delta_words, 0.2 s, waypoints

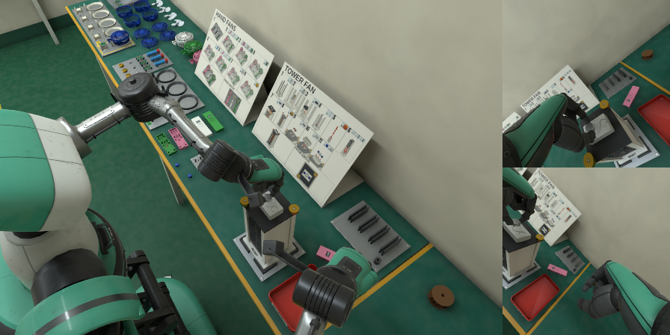R 135 653 231, 0 100 0, 67 0 74, 5, tips 15 33 125, 15 61 126, 7 43 74, -10 40 66, -21 39 60. L 14 697 457, 1 100 0, -84 1 -55, 6, tips 16 -32 124, 16 -61 125, 7 -44 68, -9 -40 61, -21 -39 55. Base. Camera 985, -3 79 61, 100 4 0

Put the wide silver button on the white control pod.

R right 0t500500500i500500500m500500500l499500499 L right 3 down 6 close 6t501492498i501507498m500500500r500500500l500500500
